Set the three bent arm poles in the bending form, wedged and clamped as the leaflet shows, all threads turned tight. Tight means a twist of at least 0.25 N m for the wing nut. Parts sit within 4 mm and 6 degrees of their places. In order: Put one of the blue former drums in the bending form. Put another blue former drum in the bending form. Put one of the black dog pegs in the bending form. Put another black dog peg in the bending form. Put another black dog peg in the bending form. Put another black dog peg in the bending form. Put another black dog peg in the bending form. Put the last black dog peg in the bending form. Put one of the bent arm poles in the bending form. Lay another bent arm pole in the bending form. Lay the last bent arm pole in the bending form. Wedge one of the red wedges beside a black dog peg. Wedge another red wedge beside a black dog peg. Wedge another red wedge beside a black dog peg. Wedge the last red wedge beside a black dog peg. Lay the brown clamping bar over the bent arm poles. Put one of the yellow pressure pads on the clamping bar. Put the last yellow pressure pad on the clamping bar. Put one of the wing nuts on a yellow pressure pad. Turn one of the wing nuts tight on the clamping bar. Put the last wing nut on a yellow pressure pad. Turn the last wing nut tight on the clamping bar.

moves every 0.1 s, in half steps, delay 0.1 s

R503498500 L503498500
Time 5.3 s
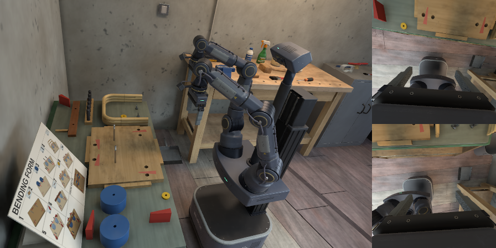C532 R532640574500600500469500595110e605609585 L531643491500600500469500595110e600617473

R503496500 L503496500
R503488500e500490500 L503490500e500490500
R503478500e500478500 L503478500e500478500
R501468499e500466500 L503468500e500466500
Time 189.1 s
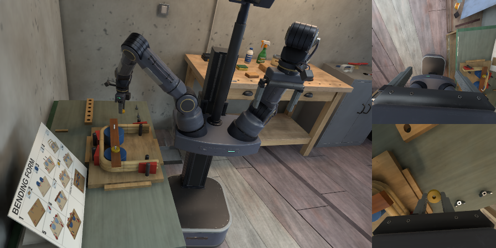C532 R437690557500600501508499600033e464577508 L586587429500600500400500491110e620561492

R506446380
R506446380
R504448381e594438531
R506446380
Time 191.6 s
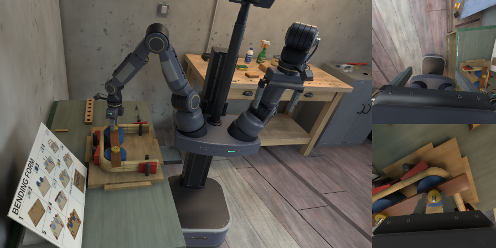C532 R438688513499600500508500600033e482565501 L586587429500600500400500491110e620561492

hold
hold
hold
hold
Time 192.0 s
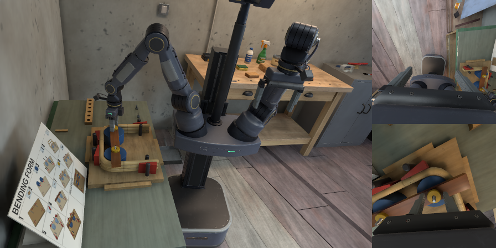C532 R438688513500600500508500600047e482565501 L586587429500600500400500491110e619561492

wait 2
R501482504
R503466509500502500484
R507452530500510500500
R509450555500520500500
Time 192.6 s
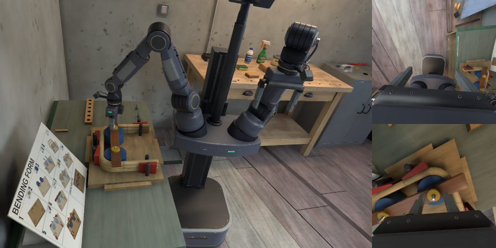C532 R438684513500600500509500600047e485563504 L586587429500600500400500491110e620561492

R514472589500532500500
R518500613500542500500
R518516628500546500500
R517518629500546500500
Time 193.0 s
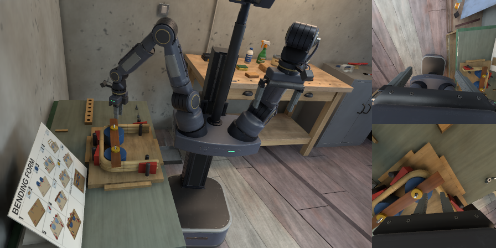C532 R441679530499600500530500595031e488561510 L586587429500600500400500491110e619561492

R518520630500546500500
R518520628500544500500
R520520629500546500500
R519518635501548499500
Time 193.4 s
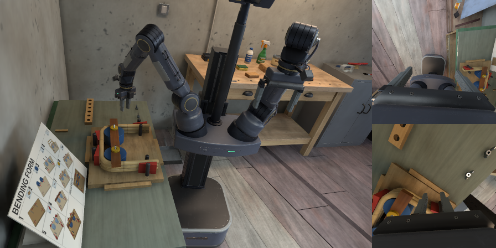C532 R444683556500600499559501581031e473570508 L586587429500600500400500491110e619561492

R518518630501546499500
R519518632501546501500
R521518628501546501500
R521520628500546500500
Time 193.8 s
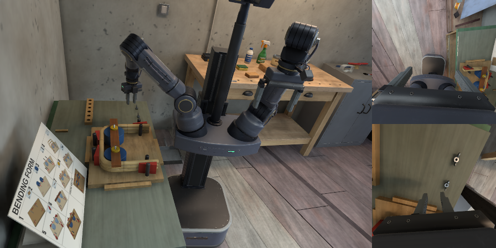C532 R448687583500600500583500556031e456585519 L586587429500600500400500491110e620561492

R517532615500540500500
R514544595501534501500e472574575
R511552557501520501500
R507554527501510501500
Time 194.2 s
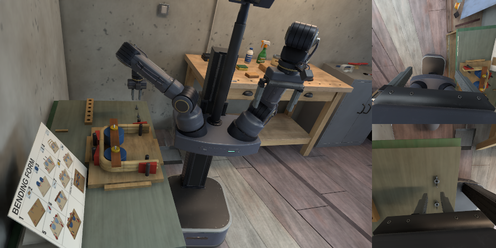C532 R452694607500600499595500530031e448600537 L586587429500600500400500491110e620561492

R503540506
R500526500
R500510500
hold
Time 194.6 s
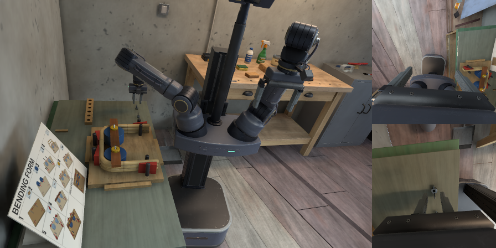C532 R452703610499600500597501526031e447607542 L586587429500600500400500491110e620561492

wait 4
R501500499
hold
hold
hold
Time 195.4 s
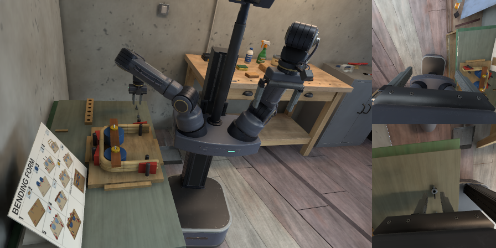C532 R452704610499600500597501526031e446607542 L586587429500600500400500491110e620561492

R503516500500500497500
R504532499
R503542497
R503538500500500500468
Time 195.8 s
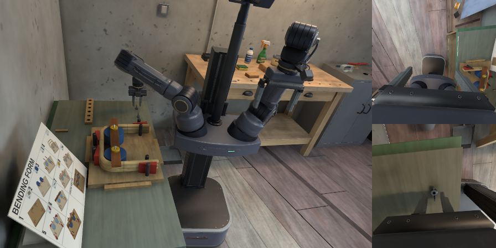C532 R452708610501600500597499526031e446609542 L586587429500600500400500491110e620561492

R501524501
hold
hold
hold
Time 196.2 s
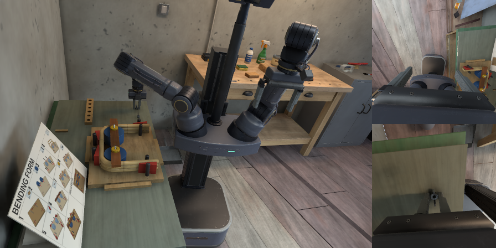C532 R452712610501600500597499526017e445612544 L586587429500600500400500491110e620561492

hold
R501482499500498500500
R502464493500494500500
R496448467499480501500
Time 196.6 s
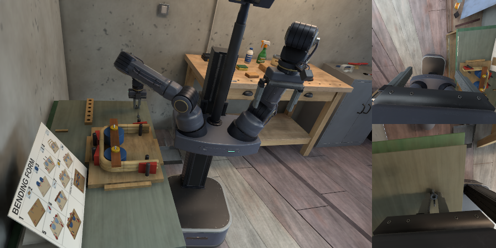C532 R452710609501600500596499527017e445611543 L586587429500600500400500491110e620561492

R491440436499460501500
R489442405500442500500
R486450385500430500500
R485456378499426499500e542420411
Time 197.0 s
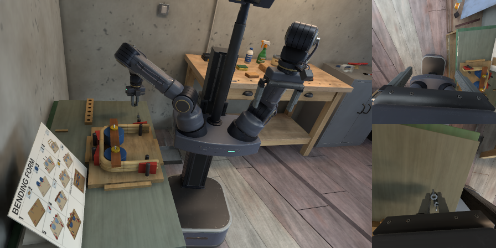C532 R450699594500600500583500556017e448598532 L586587429500600500400500491110e620561492

R485454375499422499500e556418414
R486456377499422499500
R486456380499424501500
R483454377499422501500
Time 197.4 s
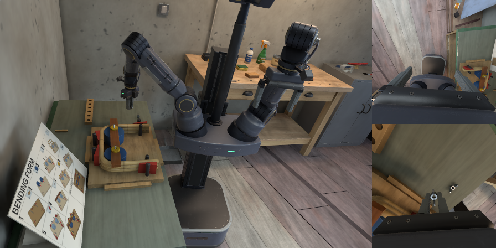C532 R446690568501600500540500592017e460580515 L586587429500600500400500491110e620561492

R486456380499424499500
R485458378499424499500
R483456377497422500500
R486456380497424500500
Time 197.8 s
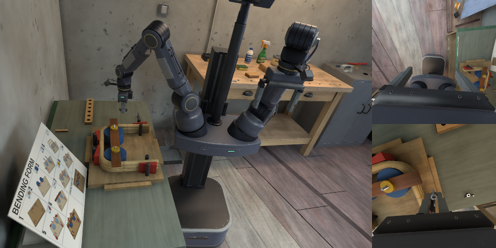C532 R443681542501600500486500599017e480564510 L586587429500600500400500491110e620561492

R486456380500424500500
R486464394500434500500
R488476411500444500500
R494504442499462501500
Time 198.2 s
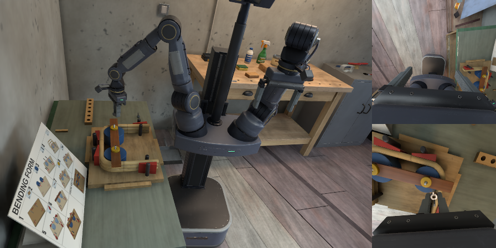C532 R439672517501600500436500577017e493558518 L586587429500600500400500491110e620561492

R498528472499480501500
R502532493
R501524501
hold
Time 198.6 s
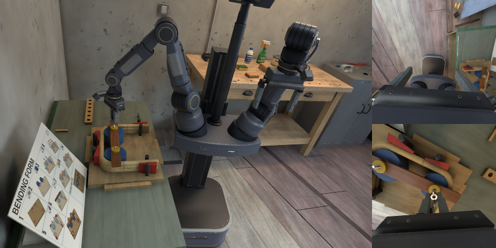C532 R438677512500600500429500570017e490559513 L586587429500600500400500491110e620561492

hold
R501498501
hold
R501500501
R501504501
R503512503
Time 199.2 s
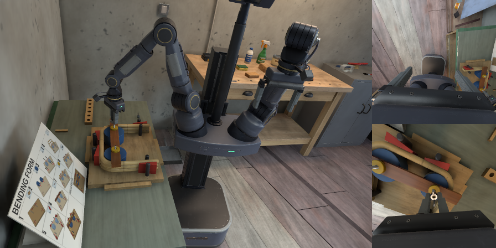C532 R438679512500600500429500571017e489560512 L586587429500600500400500491110e620561492

R503516503503500500500
R503518503
R501518501
R501518501
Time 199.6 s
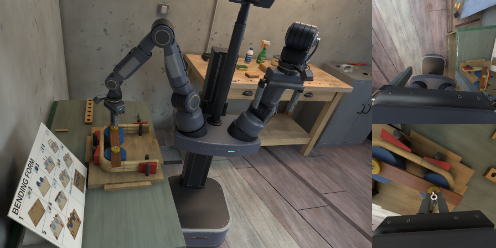C532 R438682513500600501429499571017e486562508 L586587429500600500400500491110e620561492

hold
hold
R501504501
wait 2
R501504501499498501539
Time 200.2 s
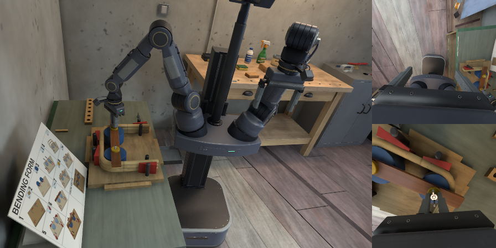C532 R438684513500600501429499571017e485562507 L586587429500600500400500491110e620561492

hold
R501504501500500500500
R501502501
hold
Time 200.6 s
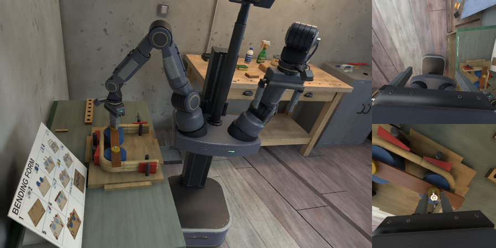C532 R438685513500600501429499570037e485563507 L586587429500600500400500491110e620561492

hold
R500496503
R493486510
R481478515497500500500
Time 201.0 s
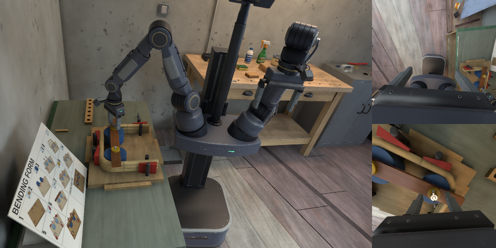C532 R438684513500600501429499570056e485563507 L586587429500600500400500491110e620561492

R469482505
R461492491
R456498495
R460500514
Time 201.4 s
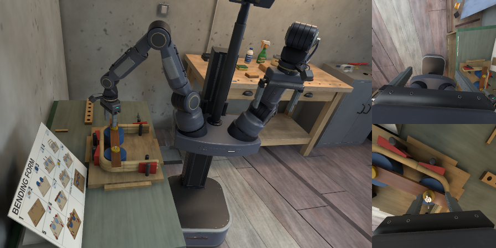C532 R431681513500600500429500570056e482565505 L586587429500600500400500491110e620561492

R475498535
R491498548
R515498550
R535498544
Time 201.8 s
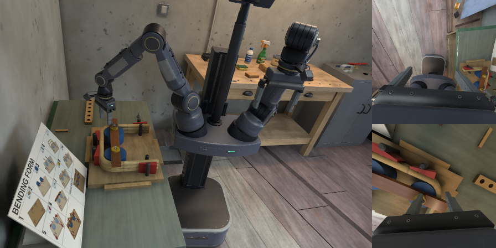C532 R427682518501600500429501570057e479566505 L586587429500600500400500491110e620561492

R548498529
R552498511
R544500485
R532500466
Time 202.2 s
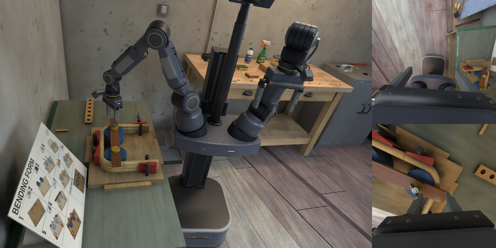C532 R435681524500600500429500571056e483563509 L586587429500600500400500491110e620561492

R512500455
R491500450
R469500457
R455498471
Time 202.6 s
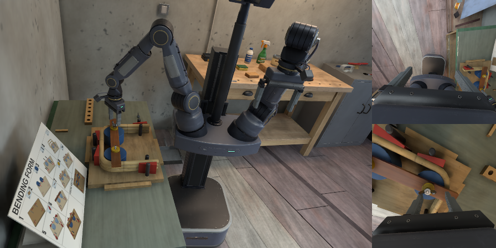C532 R437682516500600500429500570056e485562509 L586587429500600500400500491110e620561492

R451498492
R457498516
R473498538
R492498549
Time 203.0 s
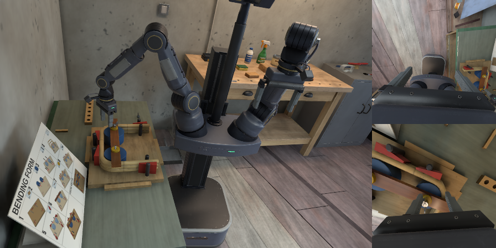C532 R428682514501600500429501570057e480566505 L586587429500600500400500491110e620561492

R513498551
R533498546
R548500529
R552500511
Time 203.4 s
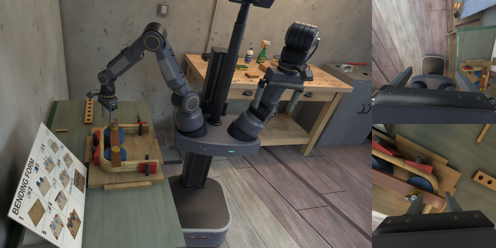C532 R429682523500600500429500571056e480565507 L586587429500600500400500491110e620561492

R545498486
R532498469
R512500455
R491500450
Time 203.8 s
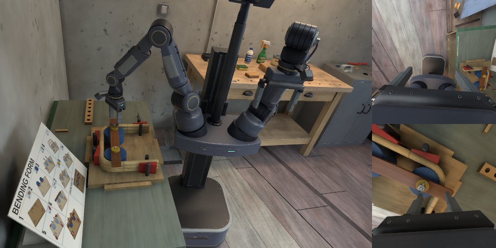C532 R438682521500600500429500571056e485562511 L586587429500600500400500491110e620561492

R469500454
R454498470
R451498492
R457500516
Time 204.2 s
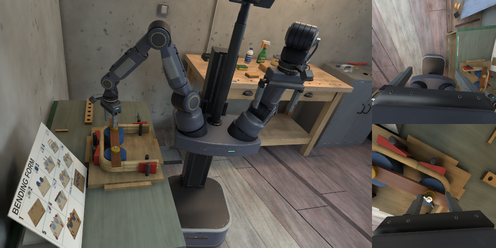C532 R431682512500600500429500570057e481565506 L586587429500600500400500491110e620561492

R474500536
R489498549
R515498553
R535498547
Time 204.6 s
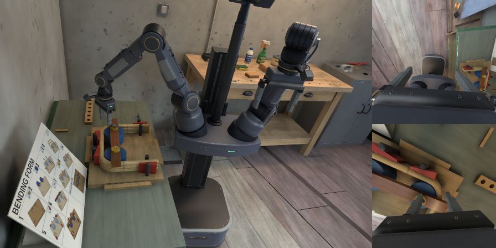C532 R427682519500600500429501570057e479566506 L586587429500600500400500491110e620561492

R548498529
R552498511
R544498485
R530500468
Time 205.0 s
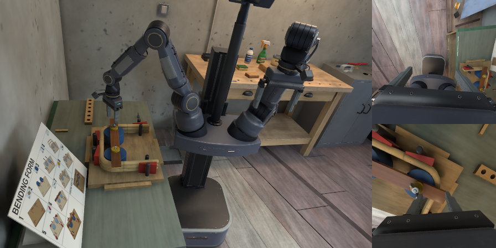C532 R435682524500600500429500571056e483563510 L586587429500600500400500491110e620561492

R512500455
R492500449
R471500456
R454498470
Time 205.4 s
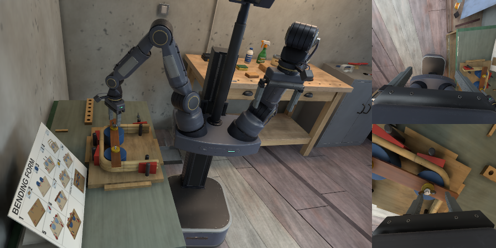C532 R436682515500600500429500570056e484563508 L586587429500600500400500491110e620561492

R449498494
R456498518
R474498536
R492498549
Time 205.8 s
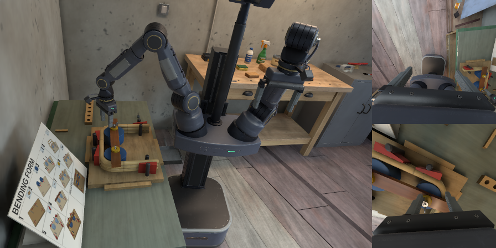C532 R428682514501600500429501570057e480566505 L586587429500600500400500491110e620561492

R515498553
R533498546
R548500529
R552500511
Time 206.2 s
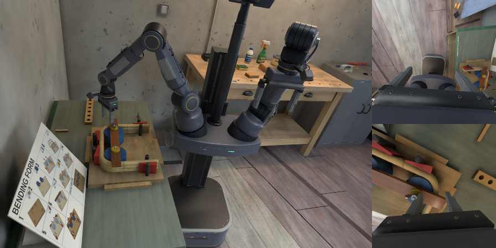C532 R429682523500600499429500571056e480565508 L586587429500600500400500491110e620561492

R545498486
R530498468
R508500459
R488500459
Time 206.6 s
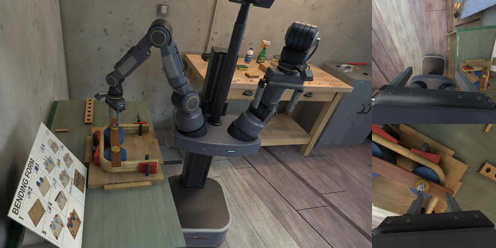C532 R438682521500600500429500571055e485562511 L586587429500600500400500491110e620561492

R486500472
hold
hold
hold
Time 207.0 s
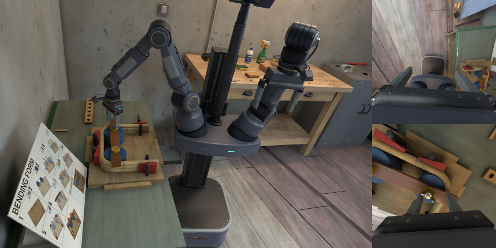C532 R436683515500600500429500570056e484563509 L586587429500600500400500491110e620561492

hold
hold
R500498503
R499498504
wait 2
R504500499500500500467
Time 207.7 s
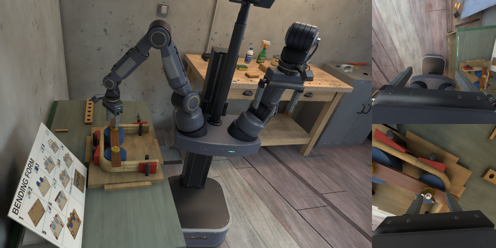C532 R436683515500600500429500570057e484563509 L586587429500600500400500491110e620561492

R510504493
R514506489501502501500
R514506489
R510504493
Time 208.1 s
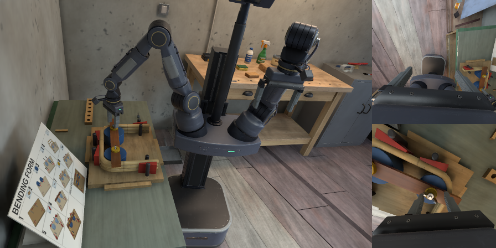C532 R437684514500600500429500571044e484563509 L586587429500600500400500491110e620561492

hold
hold
R500498503500500500476
hold
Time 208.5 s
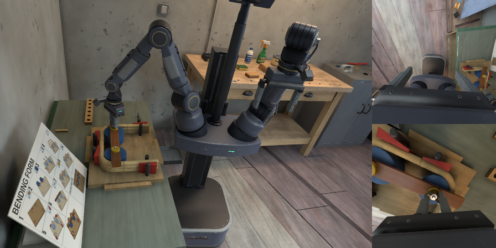C532 R438684513500600501429500571024e484562509 L586587429500600500400500491110e620561492

hold
hold
R499498504499504501500
R499498504499526501500
R499498504500552500500
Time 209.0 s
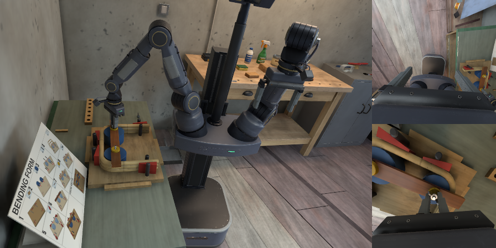C532 R438684512500600500431500572017e484563509 L586587429500600500400500491110e620561492

R499498504501574501500
R500498503501586501500
R500498503501590501500
R500498503499592501500e500504480
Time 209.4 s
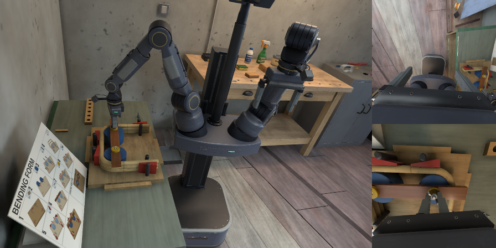C532 R438684513500600501469500595017e484563507 L586587429500600500400500491110e620561492

R500498503499592501500
R500498503500590500500
R499498501500592500500
R499498501500590500500
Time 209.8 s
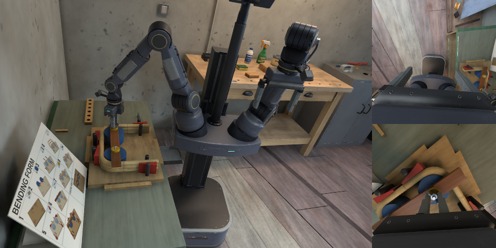C532 R438684513500600500533500594017e485563503 L586587429500600500400500491110e620561492

R499498501500592503500
R499498501500594503500
R499498501500594503500
R499498501499594501500
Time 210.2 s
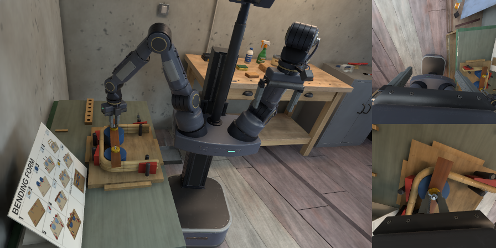C532 R438684513500600501583499556018e485564499 L586587429500600500400500491110e620561492

R499498501499594501500
R499498501500592503500
R499498501501586501500
R499498501501572501500
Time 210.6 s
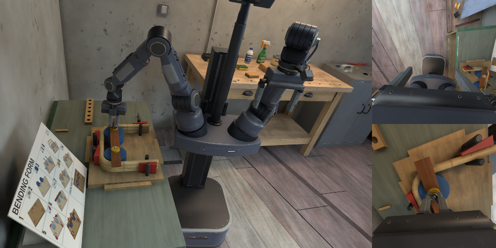C532 R438684513500600500600500496018e485566493 L586587429500600500400500491110e620561492

R497498503500546503500
R497498503500522503500
hold
hold
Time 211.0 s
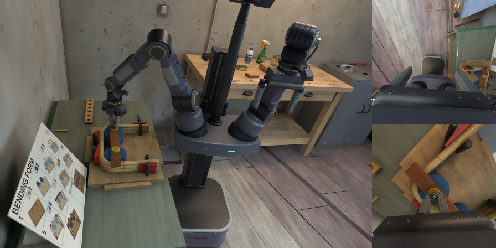C532 R438684513500600500594500466018e485568490 L586587429500600500400500491110e620561492

R499498501500508500514
hold
hold
hold
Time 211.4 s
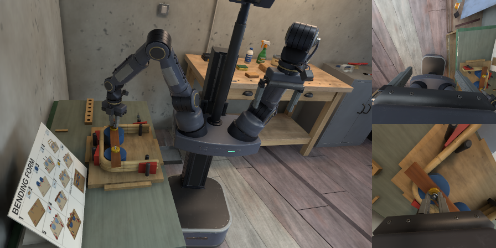C532 R438684513500600500593500464026e485568489 L586587429500600500400500491110e620561492

R500498503
hold
hold
hold
hold
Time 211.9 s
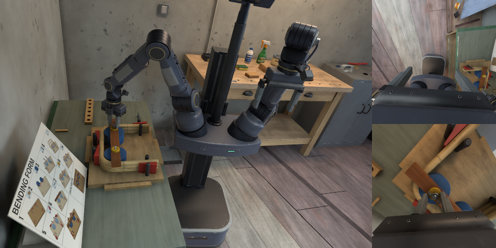C532 R438684513500600500593500462032e485568489 L586587429500600500400500491110e620561492

hold
hold
R504498501
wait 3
R501484501
